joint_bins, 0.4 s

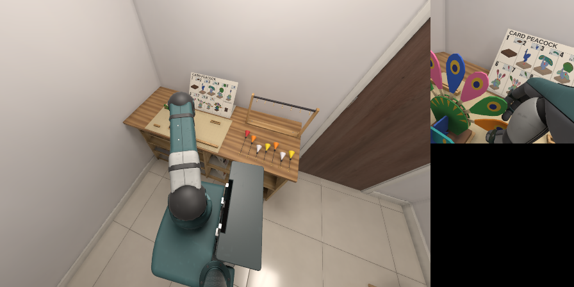R joints 70 69 74 -13 36, 348 -678 914, 44 -14 -89, -14 -99 9, 28, tips 15 25 124, 22 68 125, 4 68 125. Torso joints 776. Base. Head -78 54. Camera -45 102 1718, 12 -57 -81, -98 -21 0

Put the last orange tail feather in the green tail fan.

133 111 148 125 129 76 128 128 128 128 128 128 128 128 128 128 128 128 128 128 128
